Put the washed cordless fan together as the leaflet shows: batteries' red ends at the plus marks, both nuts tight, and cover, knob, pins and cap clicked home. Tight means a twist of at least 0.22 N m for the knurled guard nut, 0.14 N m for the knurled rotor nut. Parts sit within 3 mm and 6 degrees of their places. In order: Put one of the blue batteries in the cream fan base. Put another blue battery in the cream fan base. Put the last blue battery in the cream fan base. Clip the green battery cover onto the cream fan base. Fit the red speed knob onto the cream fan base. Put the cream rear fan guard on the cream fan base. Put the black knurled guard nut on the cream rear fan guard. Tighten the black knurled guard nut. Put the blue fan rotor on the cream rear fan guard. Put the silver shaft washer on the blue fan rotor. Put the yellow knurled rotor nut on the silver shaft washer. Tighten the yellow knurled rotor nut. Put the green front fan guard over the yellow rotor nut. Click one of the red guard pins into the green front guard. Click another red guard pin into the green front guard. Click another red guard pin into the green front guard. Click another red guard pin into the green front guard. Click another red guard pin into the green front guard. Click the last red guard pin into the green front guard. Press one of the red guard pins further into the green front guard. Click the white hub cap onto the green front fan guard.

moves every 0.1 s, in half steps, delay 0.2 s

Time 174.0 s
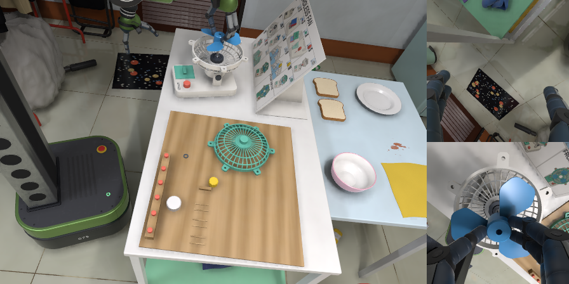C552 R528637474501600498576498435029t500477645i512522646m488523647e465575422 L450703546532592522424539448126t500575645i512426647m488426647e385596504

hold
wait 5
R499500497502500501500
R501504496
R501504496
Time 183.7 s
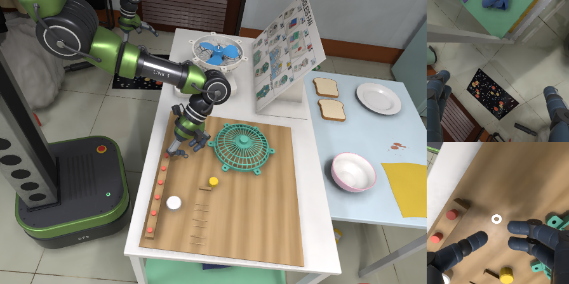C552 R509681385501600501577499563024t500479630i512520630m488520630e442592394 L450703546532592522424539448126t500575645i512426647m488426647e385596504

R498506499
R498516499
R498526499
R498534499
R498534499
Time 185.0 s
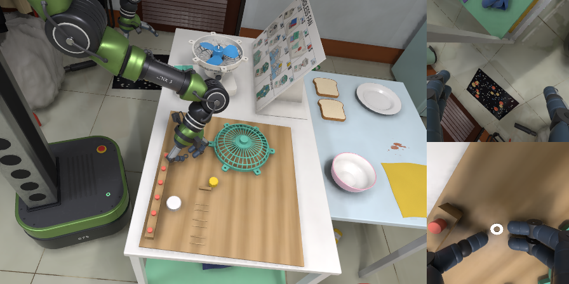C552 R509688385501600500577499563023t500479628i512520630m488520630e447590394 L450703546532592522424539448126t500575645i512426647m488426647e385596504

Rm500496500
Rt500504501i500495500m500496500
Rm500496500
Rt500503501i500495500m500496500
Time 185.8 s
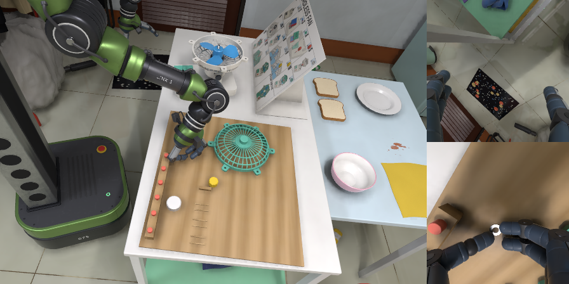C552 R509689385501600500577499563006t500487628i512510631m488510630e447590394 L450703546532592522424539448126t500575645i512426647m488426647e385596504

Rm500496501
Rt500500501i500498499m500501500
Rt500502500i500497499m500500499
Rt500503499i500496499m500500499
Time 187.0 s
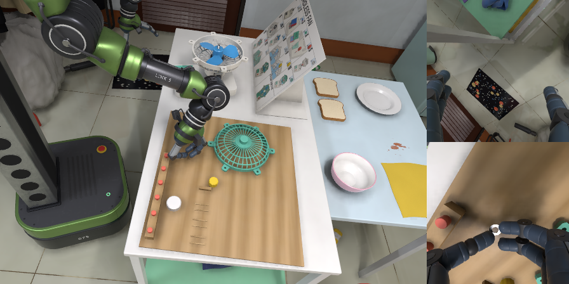C552 R509685385501600501577499563004t500487628i512510631m488507630e445591394 L450702546532592522424539448126t500575645i512426647m488426647e385596504

hold
hold
hold
R497500501
hold
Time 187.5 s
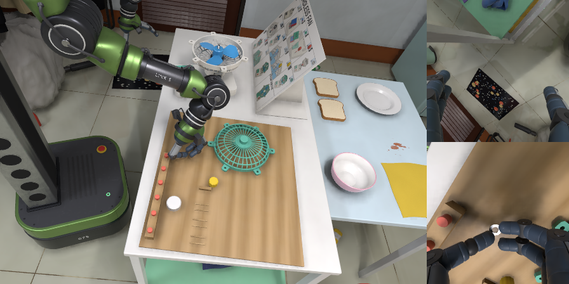C552 R509685385501600501577499563004t500487628i512510631m488507630e445591394 L450703546532592522424539448126t500575645i512426647m488426647e385596504

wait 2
R499484508501498498500
R503466522501494498500
R507450547500486494500
R513442572500478489500
R516436594499468485500
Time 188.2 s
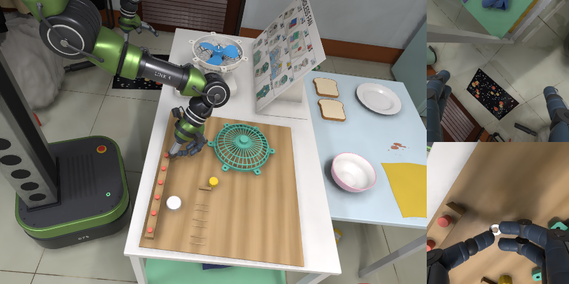C552 R510682387502600501576498565004t500487628i512510631m488507630e442592395 L450703546532592522424539448126t500575645i512426647m488426647e385596504

R518432606500460483500
R521430609501456485500
R521432609500454487500
R521434605499452491500
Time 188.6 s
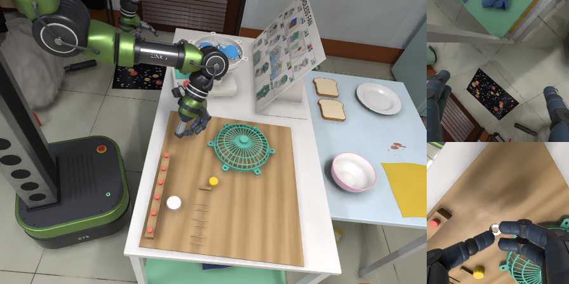C552 R513671403510599501562493578004t500487628i512510631m488507630e436594399 L450703546532592522424539448126t500575645i512426647m488426647e385596504

R519438602500452494500t500502500i500495497
R520438600499452497500
R520440600498452499500
R522442601496452499500
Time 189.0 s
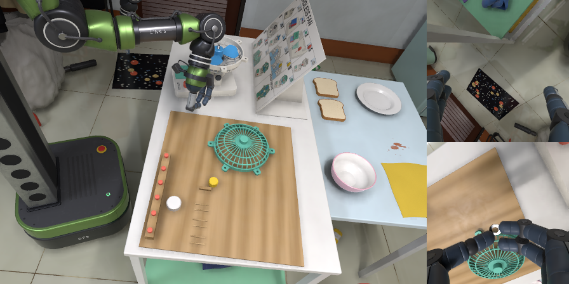C552 R517660421514599504537491592004t500487629i512509631m488507630e436593404 L450703546532592522424539448126t500575645i512426647m488426647e385596504

R522444601496452501500
R522444605495452502500t500504498
R523444610495452507500
R525448615494452511500
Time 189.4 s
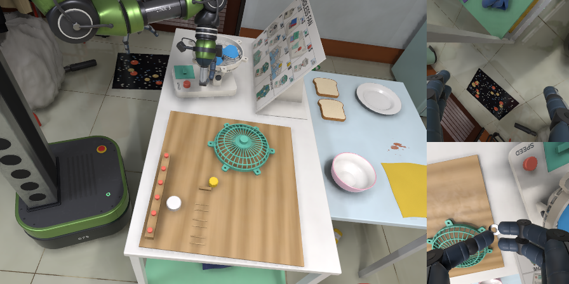C552 R521651438513599505510494599004t500487630i512509630m488507630e441590411 L450703546532592522424539448126t500575645i512426647m488426647e385596504

R526454619493454513500
R525464617492460512500
R523476610492468510500
R518492589495476507500
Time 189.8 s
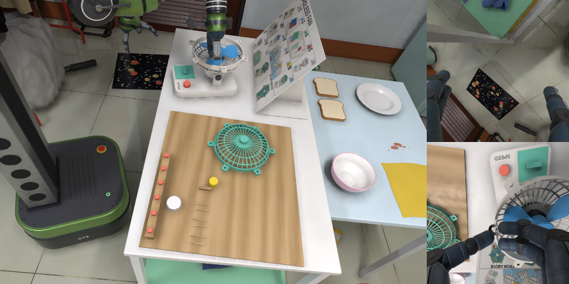C552 R526642458505600504482497598004t500487630i512509630m488507630e451583424 L450703546532592522424539448126t500575645i512426647m488426647e385596504

R512508568499482504500
R506520538
R502524520
R501520504i500497499
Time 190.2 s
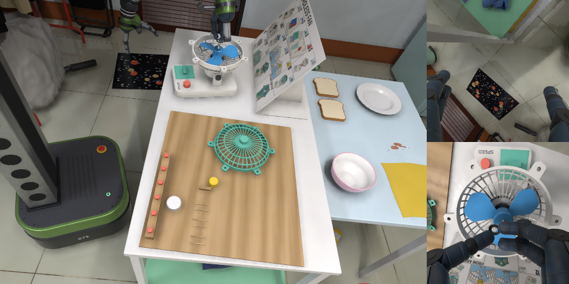C552 R529642473501600501468499595004t500487630i512509630m488507630e458574434 L450703546532592522424538448126t500575645i512426647m488426647e385596504

hold
R499502497500500500500
hold
hold
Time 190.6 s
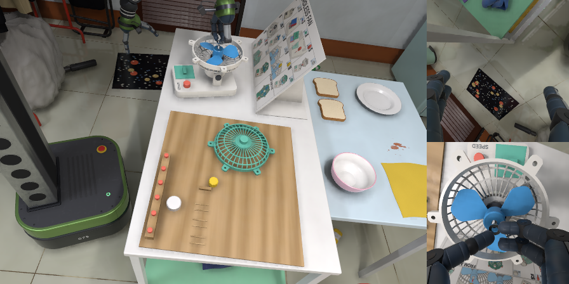C552 R530645475501600501467499595004t500487629i512509631m488507630e459573435 L450703546532592522424539448126t500575645i512426647m488426647e385596504

hold
hold
hold
R499498496
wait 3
R499504496
R499508496
hold
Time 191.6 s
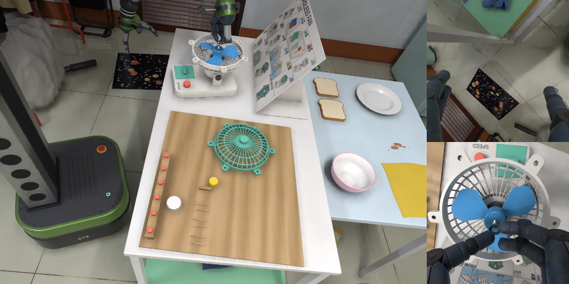C552 R530645475501600501467499595004t500487629i512510631m488507630e459573435 L450703546532592522424538448126t500575645i512426647m488426647e385596504

hold
hold
R498504499
R498508499
R498510499
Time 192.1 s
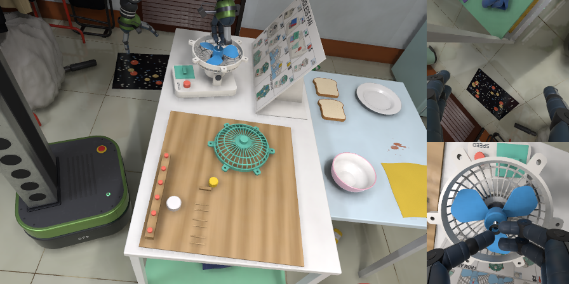C552 R530646474500600501468499595004t500487629i512510631m488507630e460573435 L450703546532592522424538448126t500575645i512426647m488426647e385596504

R498510499
hold
hold
hold
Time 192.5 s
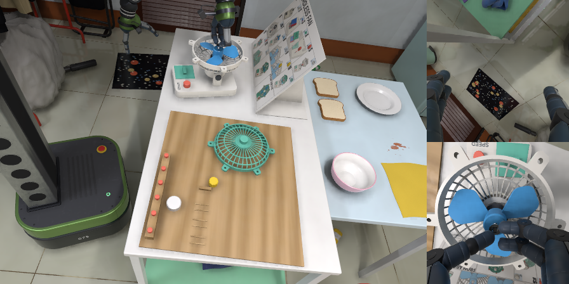C552 R530648475500600501468499595004t500487629i512510631m488507630e460572436 L450703546532592522424538448126t500575645i512426647m488426647e385596504

hold
Rt500502499i500498499
Rt500499500i500499500
Rt500498500i500502500m500502500
Rt500497500i500503500m500503500
Rt500495500i500507500m500508500
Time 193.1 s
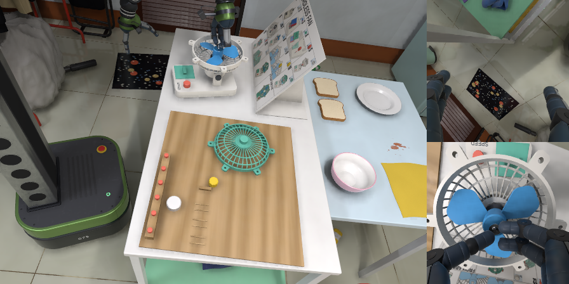C552 R530648475501600501467499595004t500487629i512509631m488507630e460572436 L450703546532592522424539448126t500575645i512426647m488426647e385596504

Rt500497500m500507501
Rm500506501
hold
R497492497i500500499
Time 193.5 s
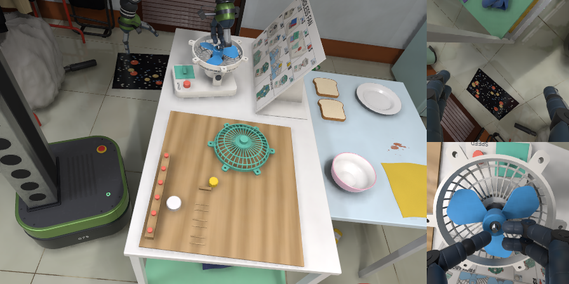C552 R530648475500600501467499595015t500483629i512515631m488514630e460572436 L450703546532592522424538448126t500575645i512426647m488426647e385596504

R497482497
R497478497
R499482497
hold
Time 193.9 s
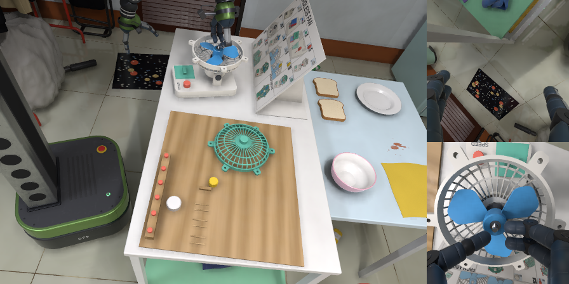C552 R530647475500600501467499595016t500483629i512516630m488516631e459573435 L450703546532592522424538448126t500575645i512426647m488426647e385596504

hold
hold
hold
R499484491t500492500i500509500m500509500
R498472480500498500500t500490500i500511500m500511500
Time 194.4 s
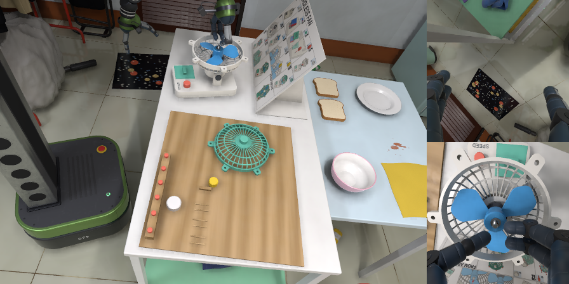C552 R530645475501600501467499595016t500483629i512516630m488516631e459573435 L450703546532592522424538448126t500575645i512426647m488426647e385596504

R498466457500496500500m500509500
R499470432
R498480402500494500500
R499494381500492500500t500499500
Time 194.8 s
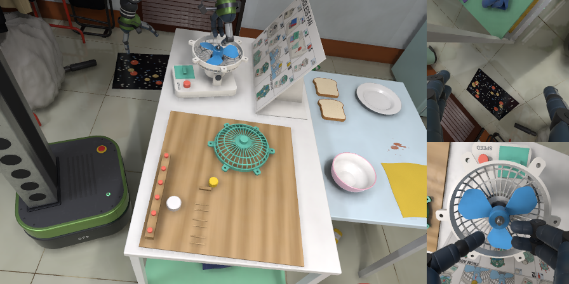C552 R530641471501600501466499594035t500474630i512526630m488526631e457577430 L450703546532592522424538448126t500575645i512426647m488426647e385596504

R498508368500490500500
R499520364501488503500
R499528364502488501500
R500536367500488500500
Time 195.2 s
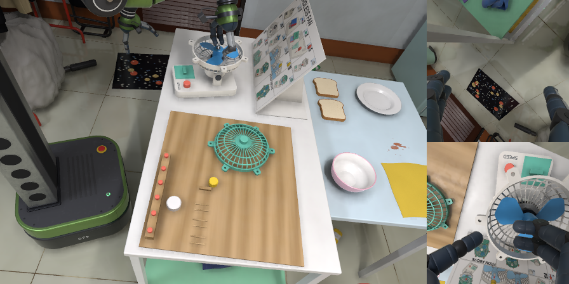C552 R530641451500600501462499592037t500472630i512527630m488527631e449586417 L450703546532592522424539448126t500575645i512426647m488426647e385596504

R499542368500486500500
R499544368500486500500
R499548370500486500500
R499550370500486500500
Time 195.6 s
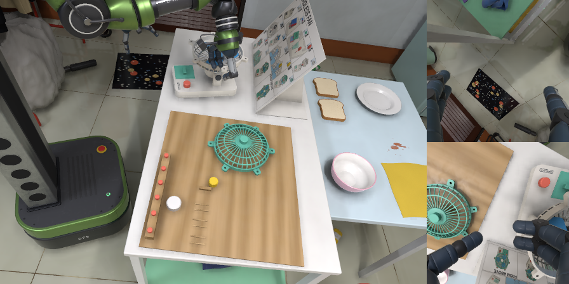C552 R530647428499600502455498589037t500472630i512527630m488527631e442591406 L450703546532592522424539448126t500575645i512426647m488426647e385596504

R498552372500486500500
R498552372500486500500
R497552374500486500500
R497554374500488500500
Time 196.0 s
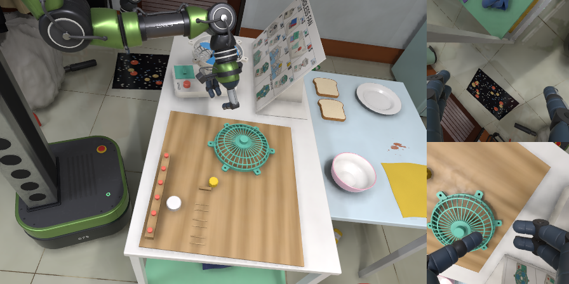C552 R530656406498600503447497585037t500472630i512527630m488527631e437593399 L450703546532592522424539448126t500575645i512426647m488426647e385596504

R499554375498488499500
R499554375499490497500
R499552381501490498500
R499548389501492498500
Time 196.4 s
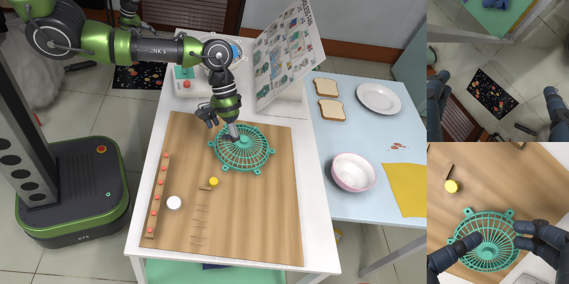C552 R530665385497600503441496581037t500472630i512527630m488527631e436594394 L450703546532592522424539448126t500575645i512426647m488426647e385596504

R498544408500494500500
R497540429498496499500
R498536457
R497532478498498499500
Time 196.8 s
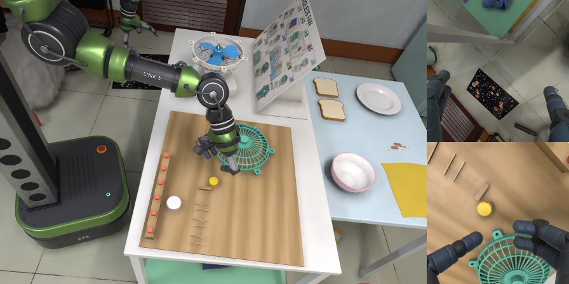C552 R530674367497600504437495578037t500472630i512527630m488527631e438593390 L450703546532592522424539448126t500575645i512426647m488426647e385596504

R496522492
hold
hold
hold
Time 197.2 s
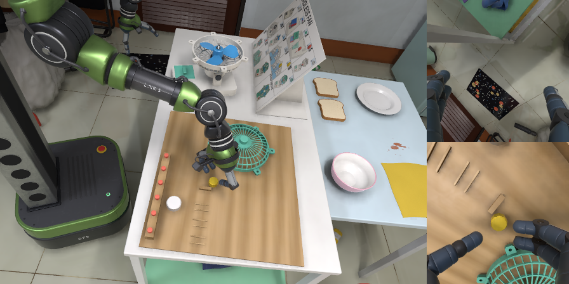C552 R530679363497600503437496577037t500472630i512527630m488527631e440593389 L450703546532592522424539448126t500575645i512426647m488426647e385596504

hold
hold
R499498502
hold
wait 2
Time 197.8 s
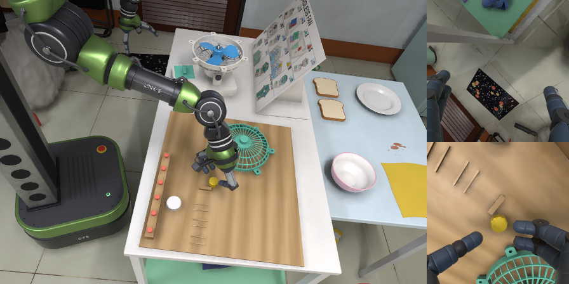C552 R530679363497600503437496577037t500472630i512527630m488527631e440593389 L450703546532592522424539448126t500575645i512426647m488426647e385596504

R497510501
R497522501501500498500
R496532501
R496534499
R496532499
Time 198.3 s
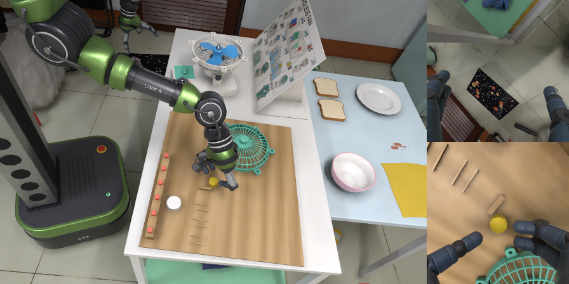C552 R530681363498600503437496577037t500472630i512527630m488527631e441592389 L450703546532592522424539448126t500575645i512426647m488426647e385596504

R497528501
R497518501
hold
hold
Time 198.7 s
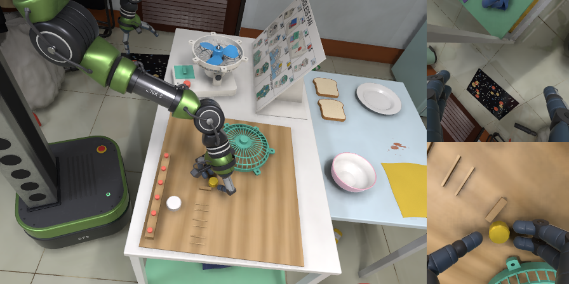C552 R529687363498600503437496577037t500472630i512527630m488527631e443591388 L450703546532592522424539448126t500575645i512426647m488426647e385596504

hold
Rt500504500i500496500m500496500
Rt500505500i500495500m500495500
Rt500505500i500495500m500495500
Rt500505500i500495500m500495500
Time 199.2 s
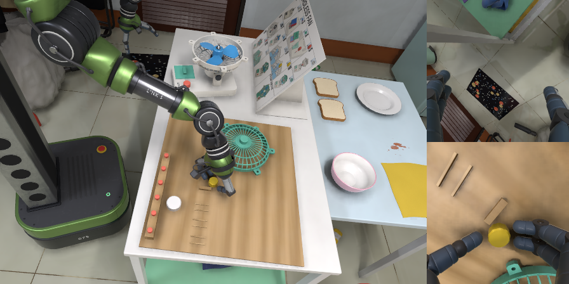C552 R529688363498600503437497577034t500474630i512525630m488525631e443591388 L450703546532592522424539448126t500575645i512426647m488426647e385596504

Rt500501500i500499500m500499500
Rt500505498i500497499m500497499
Rt500502500i500498500m500498500
Rt500503498i500498499m500497499
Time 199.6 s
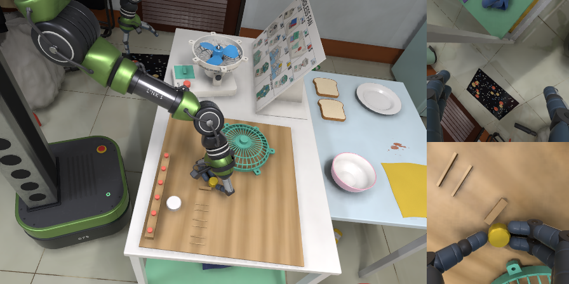C552 R529688363498600503437497577025t500479629i512521630m488520631e443591388 L450703546532592522424539448126t500575645i512426647m488426647e385596504

Rt500505497i500496498m500496498
Rt500506496i500496498m500495497
R499496502t500505498m500496498
R500482506i500496499m500495498
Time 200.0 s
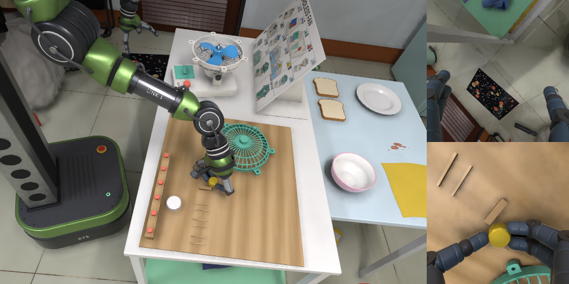C552 R529688363498600503437497577020t500482628i512519629m488519630e443591388 L450703546532592522424539448126t500575645i512426647m488426647e385596504

R498466516500496500500
R497452539500490500500
R496444564500484500500
R497438592500476500500
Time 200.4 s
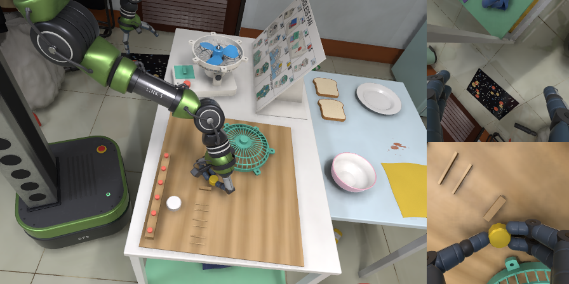C552 R529685364498600503436497577020t500482628i512518630m488519630e440592389 L450703546532592522424539448126t500575645i512426647m488426647e385596504

R498434609500470500500
R498432620500464500500t500504499m500496499
R498434622502460501500i500497499
R497434624502458501500
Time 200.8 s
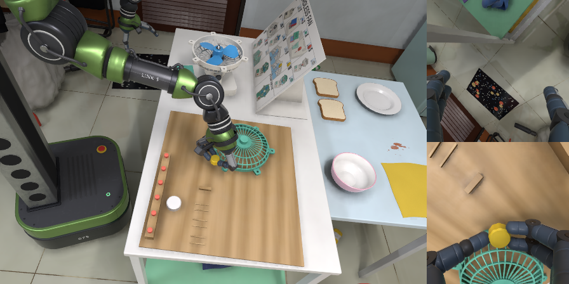C552 R529674380498600502425497567020t500482628i512518630m488519630e433595393 L450703546532592522424539448126t500575645i512426647m488426647e385596504

R497434624502456501500t500503499
R497434624502454501500
R498436622502452501500i500498499m500497498
R498438622502452501500t500502499
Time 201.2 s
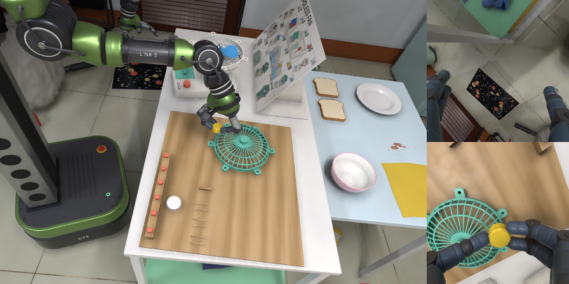C552 R530663401497600501411497546020t500482629i512518630m488519630e430595397 L450703546532592522424539448126t500575645i512426647m488426647e385596504

R497438624502452501500m500497499
R498440626502452501500
R498442626502452501500
R497446628502454501500t500503499
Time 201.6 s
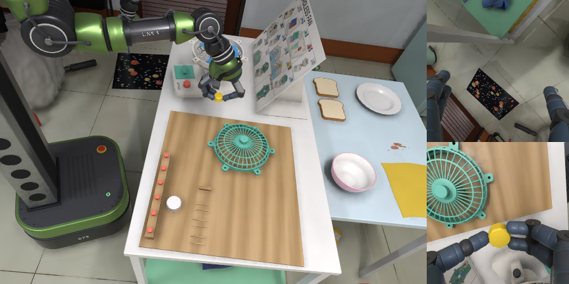C552 R529652422497600500402497519020t500481629i512518630m488519630e432595400 L450703546532592522424539448126t500575645i512426647m488426647e385596504

R497450630502454501500
R496456632502458501500
R496462632502462501500
R496474626502468501500
